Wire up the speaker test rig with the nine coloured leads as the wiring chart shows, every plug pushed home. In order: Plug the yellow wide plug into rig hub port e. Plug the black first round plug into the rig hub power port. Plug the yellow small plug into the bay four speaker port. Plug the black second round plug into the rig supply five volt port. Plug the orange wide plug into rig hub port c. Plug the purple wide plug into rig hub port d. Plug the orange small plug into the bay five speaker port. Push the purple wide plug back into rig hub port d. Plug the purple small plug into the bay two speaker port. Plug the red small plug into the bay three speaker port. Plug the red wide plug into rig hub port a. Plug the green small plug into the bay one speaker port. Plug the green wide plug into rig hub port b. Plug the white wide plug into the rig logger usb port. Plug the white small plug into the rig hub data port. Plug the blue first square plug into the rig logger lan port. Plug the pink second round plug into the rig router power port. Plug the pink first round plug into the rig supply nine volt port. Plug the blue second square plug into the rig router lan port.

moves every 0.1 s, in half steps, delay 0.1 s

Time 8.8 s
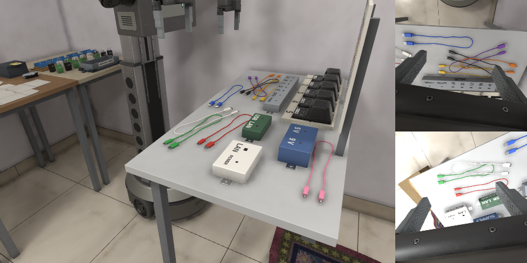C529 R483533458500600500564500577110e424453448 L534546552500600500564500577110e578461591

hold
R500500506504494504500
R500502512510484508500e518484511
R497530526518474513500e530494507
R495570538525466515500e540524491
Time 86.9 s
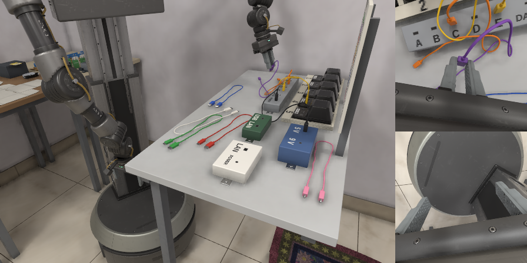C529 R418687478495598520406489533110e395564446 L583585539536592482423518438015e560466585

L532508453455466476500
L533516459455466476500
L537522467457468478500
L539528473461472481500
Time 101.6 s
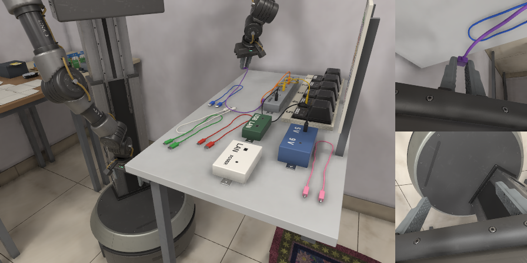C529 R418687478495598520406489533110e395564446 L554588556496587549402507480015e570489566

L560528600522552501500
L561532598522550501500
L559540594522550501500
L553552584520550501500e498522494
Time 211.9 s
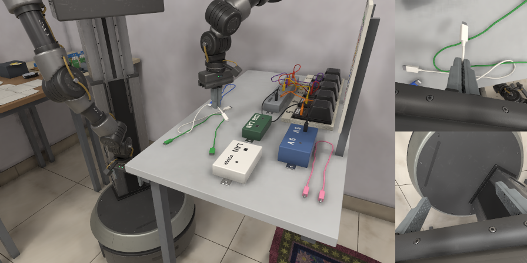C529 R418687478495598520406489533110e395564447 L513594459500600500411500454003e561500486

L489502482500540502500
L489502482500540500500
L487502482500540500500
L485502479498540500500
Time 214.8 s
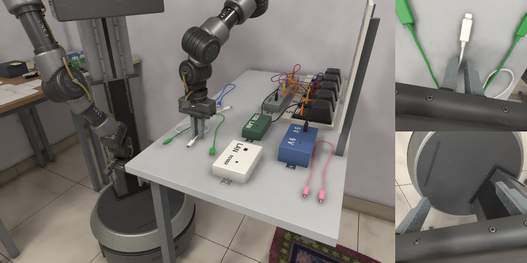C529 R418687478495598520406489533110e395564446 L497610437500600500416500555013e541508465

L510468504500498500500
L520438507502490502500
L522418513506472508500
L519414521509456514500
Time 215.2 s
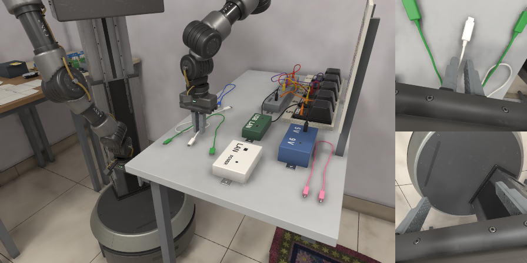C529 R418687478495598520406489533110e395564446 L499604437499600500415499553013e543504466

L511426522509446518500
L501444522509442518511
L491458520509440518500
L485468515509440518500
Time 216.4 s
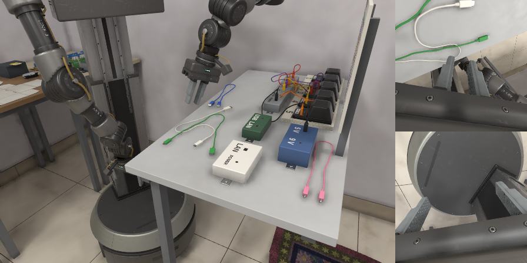C529 R418687478495598520406489533110e395564446 L491583444462592491426464443024e562505491

L468504495507444524500
L466504495507444524500
L468506493509446524500
L468508489509446526500
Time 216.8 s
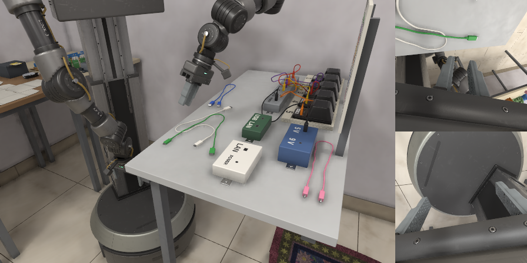C529 R418687478495598520406489533110e395564446 L485584443453586479460458419024e563512499

L468510487511446526500
L470510487511446526500
L471510485513446526500
L473512483513448526500e489536526
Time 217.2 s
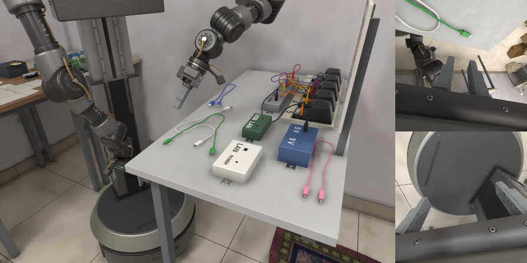C529 R418687478495598520406489533110e395564446 L479586441448579467499461408024e561521505

L475514481515448527500
L479516481515448527500
L481518479517446527500
L485520479517446525500
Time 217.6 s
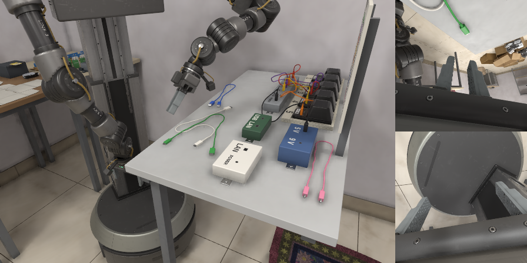C529 R418687478495598520406489533110e395564446 L474589437448574456538475411024e557528509

L487524478515446523500
L491528476515446523500
L495532478513450520500
L501536480511456516500
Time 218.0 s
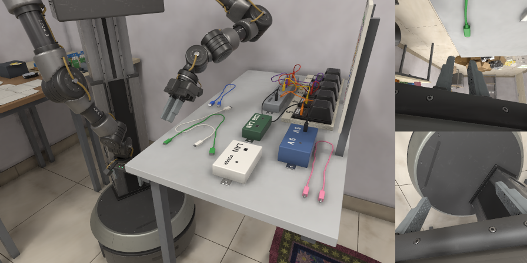C529 R418687478495598520406489533110e395564446 L472594432454571447571492430024e551537512

L500542486508470510500
L500540490
L500526496
L500510500500500500500
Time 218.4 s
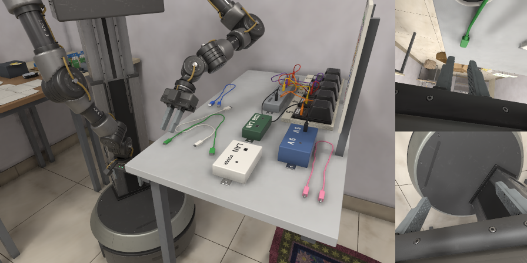C529 R418687478495598520406489533110e395564446 L472601430459571442582500443024e547542514

hold
hold
L498502500
L498514500e498502500
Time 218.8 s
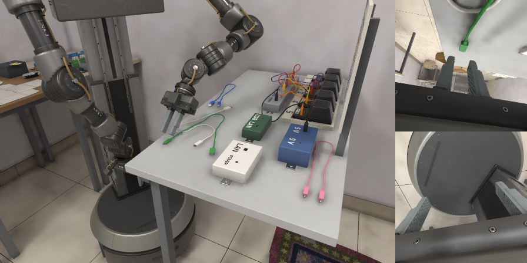C529 R418687478495598520406489533110e395564446 L472602430459571442582501443024e547542514

L498528502e492508504
L500534502498498500500e490512506
L500530504e490512508
L500518502e494508504
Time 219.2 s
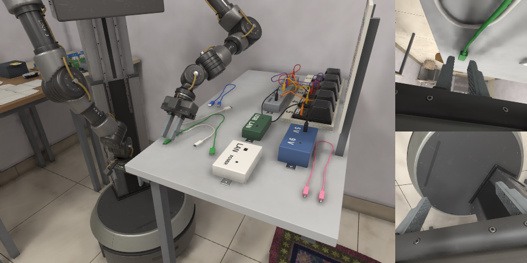C529 R418687478495598520406489533110e395564446 L472607430460570442582500443024e545544515

Le498502502
hold
L500500500500500500477
hold
hold
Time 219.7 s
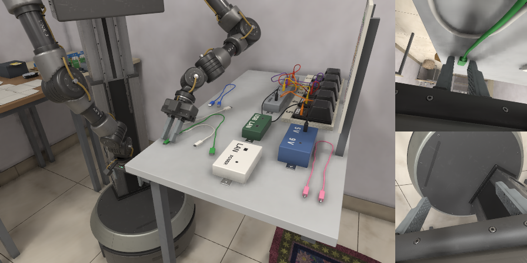C529 R418687478495598520406489533110e395564446 L472609430460570441582500443024e545544515

hold
hold
hold
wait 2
L504468506498502500500
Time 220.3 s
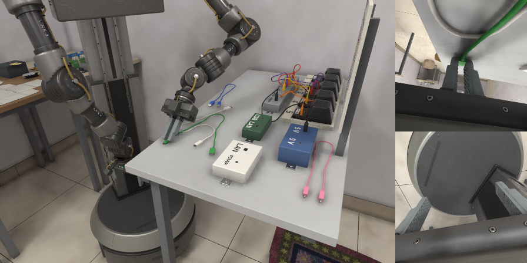C529 R418687478495598520406489533110e395564446 L472609430460570441582500443012e545544515

L508434512496502502500
L515404523490506504500
L523394533482512503500
L535390541476514503500
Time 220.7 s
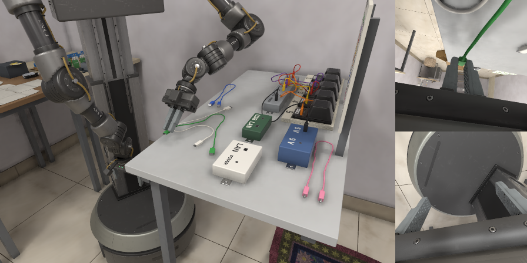C529 R418687478495598520406489533110e395564446 L474595433457567439581498441012e552538521

L544396548472514501500
L556404552468510499500
L566410554468504495500
L580420557470496491500
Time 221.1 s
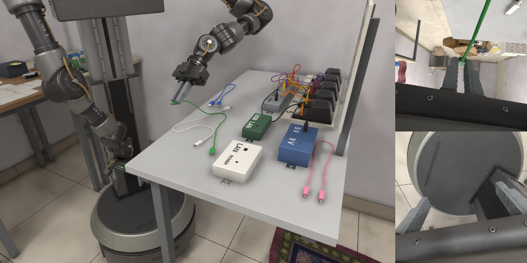C529 R418687478495598520406489533110e395564446 L484576443453555431576486437012e562526539

L588430555473490485500e526422611
L600444556477480479500e518420607
L606456556481474473500
L614472556487468470500
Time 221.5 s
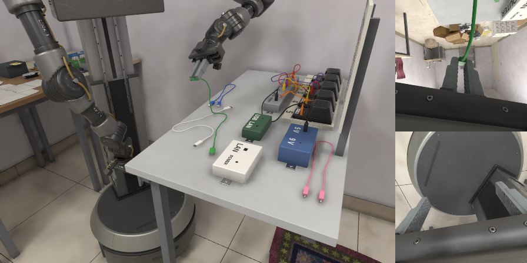C529 R418687478495598520406489533110e395564447 L499564453462548421578470445012e565515555

L618484556491466468500
L620498558495464468500
L620508562497464466500
L618516566501468466500
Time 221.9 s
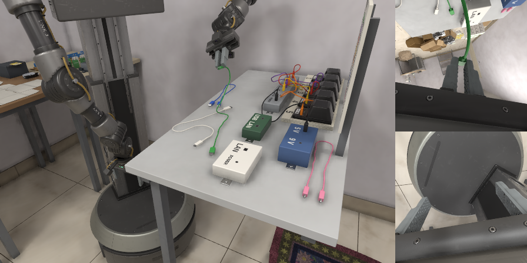C529 R418687478495598520406489533110e395564446 L521560464490548413579451464012e565502570

L616522572505472466500
L609526576509476466500
L603528584511478464500
L595526591515478465500
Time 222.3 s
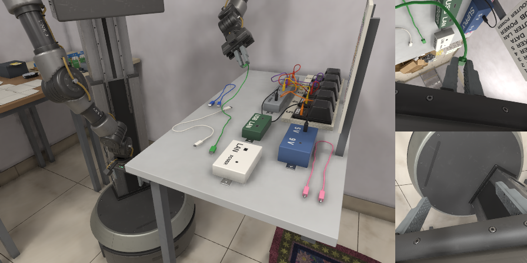C529 R418687478495598520406489533110e395564446 L545564480519550415571433477012e564491577

L589524599519480467500
L582526607527480469500
L574524613531480471500
L568524616537480473500
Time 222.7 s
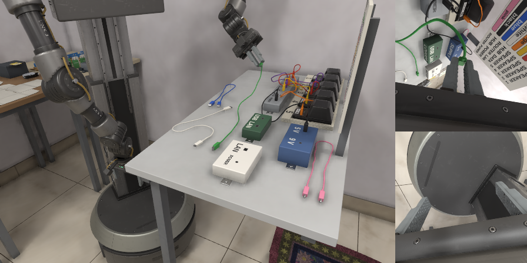C529 R418687478495598520406489533110e395564446 L561568499540555427559423475012e564485580

L562522620541482475500
L558520624545484478500
L554520626545486478500
L552518626545490480500
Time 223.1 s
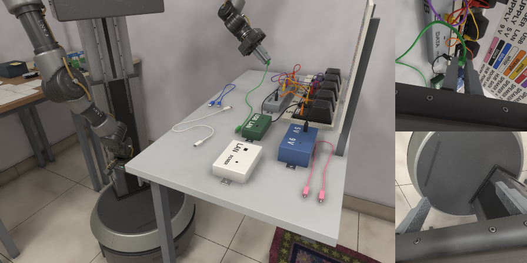C529 R418687478495598520406489533110e395564446 L573572522557564449550423460012e564479580

L552516626543494480500
L554512624541502479500
L556512620539508479500
L564504612535518477500
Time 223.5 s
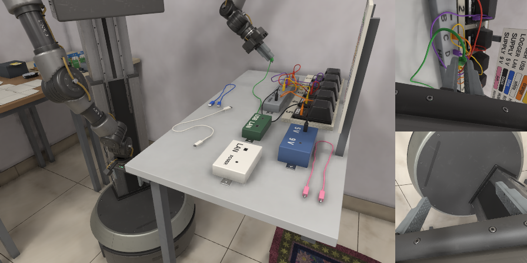C529 R418687478495598520406489533110e395564446 L583575546566567468541431440012e564474580

L570498603531524477500
L583488589529532475500
L593480573529538475500
L602472548529542477500
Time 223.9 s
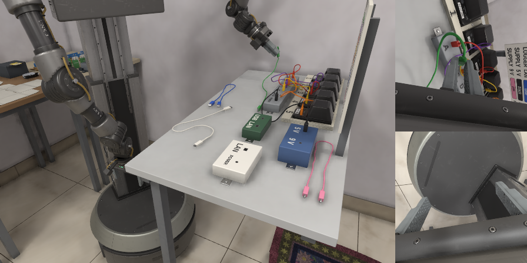C529 R418687478495598520406489533110e395564446 L597574565571563469518441422012e564472580

L611466526529542479500
L612472498533542481500
L611484478537542483500
L602508454541540485500
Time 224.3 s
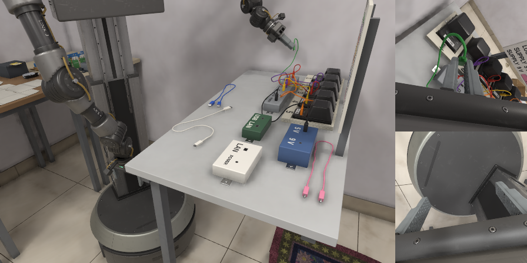C529 R418687478495598520406489533110e395564446 L619569569569561460485458410012e565469578

L590532439542538488500
L570560432542534490500
L556578436538532491500
L536594453532524495500
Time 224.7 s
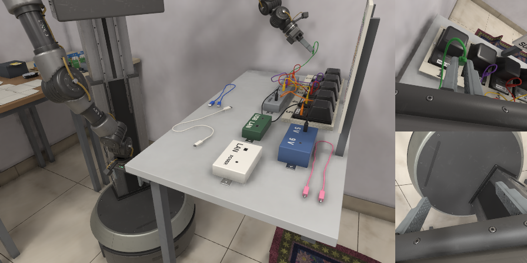C529 R418687478495598520406489533110e395564446 L635575559565565461462483409012e565473578

L521596475524516499500
L510584488514508500500
L504562494506502500500
L500534496504500500500
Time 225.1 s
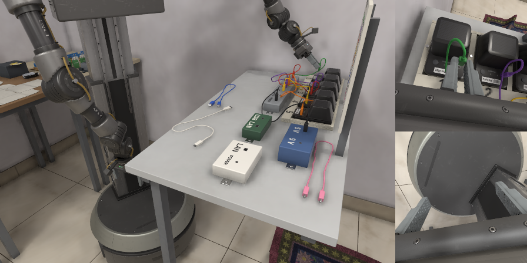C529 R418687478495598520406489533110e395564446 L641594553561571464450499413012e563493578

L498512498502500500500
hold
L498500500
hold
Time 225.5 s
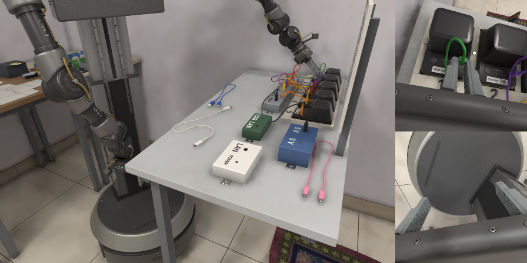C529 R418687478495598520406489533110e395564446 L641597553561571465450500413012e563495578

L500502498
L500504498498502498500
L500508498
L498510500
